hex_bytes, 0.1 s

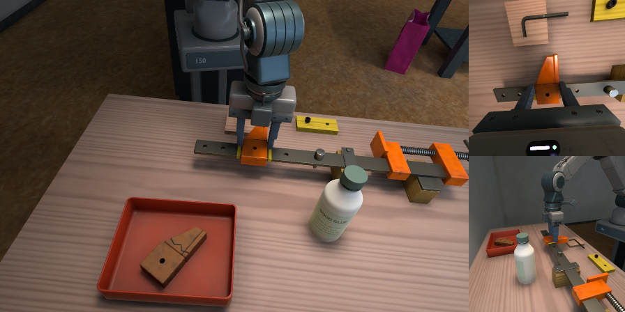R 64 405 406, 0 100 0, 100 1 -8, 50. Camera 475, 4 74 67, 100 -5 0

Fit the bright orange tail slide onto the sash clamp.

7FE804805800800800704
